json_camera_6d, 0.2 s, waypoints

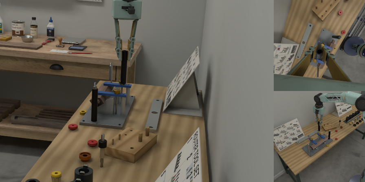R -54 -160 1824, -5 96 29, -98 0 -17, 25. Camera 1558, 6 -95 -30
{"arm": {"position": [-0.054, -0.160, 1.824], "rotation": [0.167, 0.295, -0.941, -0.985, 0.003, -0.174], "gripper": 0.025}}

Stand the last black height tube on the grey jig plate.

{"arm": {"position": [-0.068, -0.193, 1.876], "rotation": [0.183, 0.312, -0.932, -0.982, 0.004, -0.191], "gripper": 0.000}}
